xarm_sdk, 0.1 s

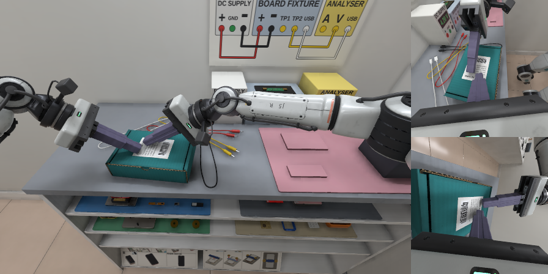R 559 132 921, 15 83 -54, 10 53 84, 0. L 530 164 923, 12 -70 -70, -99 -16 0, 0. Base. Camera 153 -5 1281, 75 -5 -66, -7 -100 0
right.set_servo_cartesian([558.9, 132.1, 921.4, 123.0, -0.1, 169.5])
right.set_gripper_position(0)
left.set_servo_cartesian([530.0, 164.3, 922.8, -179.8, -45.4, -80.9])
left.set_gripper_position(0)
base.move(0.0, 0.0, 0.0)

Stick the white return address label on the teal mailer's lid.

right.set_servo_cartesian([550.8, 116.0, 916.5, 123.7, -0.6, 169.7])
left.set_servo_cartesian([530.1, 164.4, 917.0, -180.2, -44.8, -80.6])
base.move(-0.1, -0.1, 0.0)
